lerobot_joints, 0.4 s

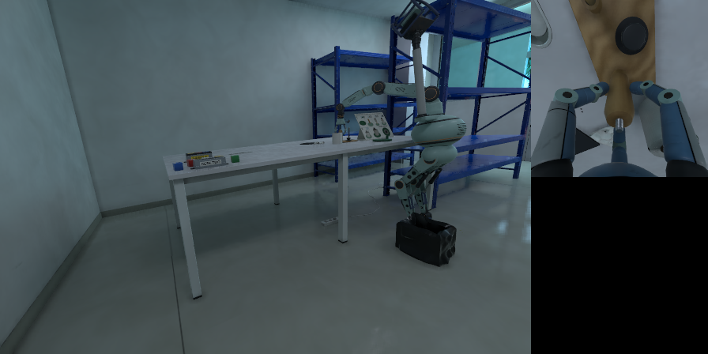R joints -30 60 50 -5 63 -106, 559 346 829, -1 0 -100, -75 67 1, 35, tips 0 -26 146, 22 13 147, -22 12 147. Torso joints 257. Base. Camera -1103 1966 947, 88 -41 -22, -44 -90 -7
{"j1.pos": -30.5, "j2.pos": 60.2, "j3.pos": 49.7, "j4.pos": -4.6, "j5.pos": 62.9, "j6.pos": -105.9, "grip.pos": 25, "thumb_x.pos": 0.0, "thumb_y.pos": -25.6, "thumb_z.pos": 146.3, "index_x.pos": 22.1, "index_y.pos": 12.7, "index_z.pos": 146.9, "middle_x.pos": -22.2, "middle_y.pos": 12.4, "middle_z.pos": 146.6, "t1.pos": 256.6, "forward.pos": 0.0, "left.pos": 0.0, "turn_left.pos": 0.0}

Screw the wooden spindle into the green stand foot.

{"j1.pos": -30.5, "j2.pos": 60.2, "j3.pos": 49.7, "j4.pos": -4.7, "j5.pos": 62.9, "j6.pos": -105.9, "grip.pos": 11, "thumb_x.pos": 0.0, "thumb_y.pos": -12.4, "thumb_z.pos": 141.8, "index_x.pos": 4.6, "index_y.pos": 1.9, "index_z.pos": 138.2, "middle_x.pos": -4.9, "middle_y.pos": 3.1, "middle_z.pos": 139.1, "t1.pos": 256.6, "forward.pos": -0.1, "left.pos": -0.1, "turn_left.pos": 0.0}
